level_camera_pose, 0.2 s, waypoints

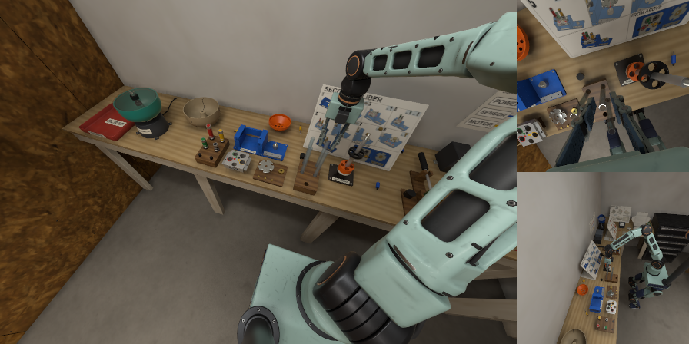R 271 487 478, -1 100 0, 92 1 -38, 34. Base. Camera 678, 0 82 57, 100 0 0
R568622370499600500592501462034 B500500500

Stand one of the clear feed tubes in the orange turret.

R568623370
